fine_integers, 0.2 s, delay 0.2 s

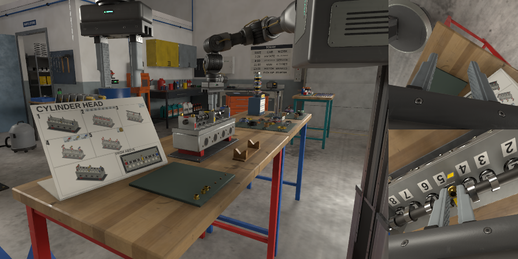R 450 -496 193, 0 0 -100, 46 89 0, 12. L 448 281 335, 0 1 -100, 100 5 0, 48. Base. Camera 196 679 343, 28 -94 -21, -96 -28 0
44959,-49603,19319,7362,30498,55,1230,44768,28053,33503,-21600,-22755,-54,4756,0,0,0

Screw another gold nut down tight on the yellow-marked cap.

44913,-49648,19289,6527,30695,67,2230,44737,28051,33516,-21603,-22755,-53,4756,-2,0,0
